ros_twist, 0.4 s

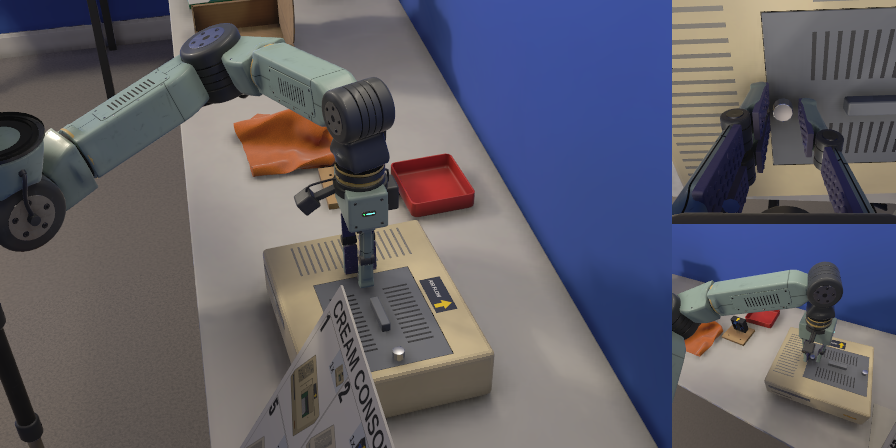R 677 -190 885, 0 0 -100, -2 -100 0, 23. Camera 436 -1158 1706, 17 78 -60, 97 -24 -4

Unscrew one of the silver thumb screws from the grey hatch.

twist: {linear: {x: 0.001, y: 0.002, z: 0.000}, angular: {x: 0.00, y: -0.01, z: -1.71}}
gripper: {position: 0.008}
